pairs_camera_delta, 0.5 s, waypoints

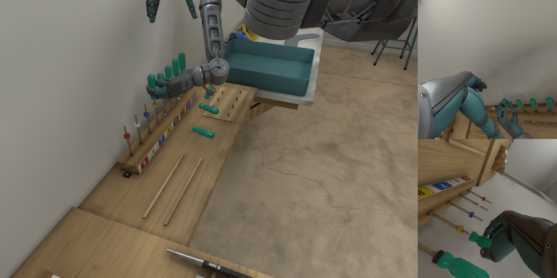R -186 -173 931, -93 -12 34, -34 61 -72, 19, tips 15 30 124, 23 65 125, 6 64 125, -10 43 56. L -99 -349 785, 0 76 65, 99 -9 11, 96, tips 15 12 123, 21 -106 124, 4 -106 125, -13 -107 122. Base. Camera 667, 0 -76 -65

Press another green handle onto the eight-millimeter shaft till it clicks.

R: position x=+2 y=+25 z=+23 rotation rx=+0.3 ry=+0.6 rz=-1.0 grip=-16 thumb thumb_x=+4 thumb_y=+37 thumb_z=-18 index index_x=-3 index_y=-21 index_z=-8 middle middle_x=-1 middle_y=-19 middle_z=-10 ring ring_x=+0 ring_y=+0 ring_z=+0 | L: position x=+0 y=+0 z=+0 | base forward=+0 left=+0 turn_left=+0.0
